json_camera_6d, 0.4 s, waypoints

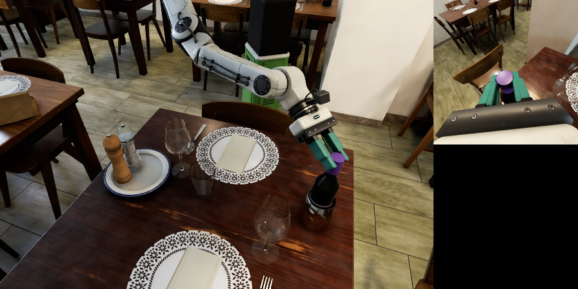R 274 38 635, 46 86 -21, -85 36 -40, 31. Camera 694, -1 -74 -67
{"arm": {"position": [0.274, 0.038, 0.635], "rotation": [0.265, -0.363, -0.893, -0.847, 0.356, -0.396], "gripper": 0.031}}

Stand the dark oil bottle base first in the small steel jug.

{"arm": {"position": [0.274, 0.039, 0.636], "rotation": [0.265, -0.362, -0.894, -0.846, 0.357, -0.395], "gripper": 0.045}}
